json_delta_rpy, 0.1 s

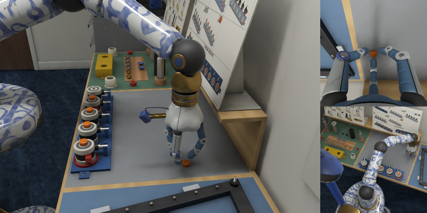R 619 -181 36, 0 -1 -100, 49 87 -1, 29, tips 0 -22 147, 19 11 146, -19 11 146. Base. Camera 490 -719 479, 12 86 -49, 99 -13 1

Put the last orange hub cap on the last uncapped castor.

{"arm": {"grip": 0.21}}
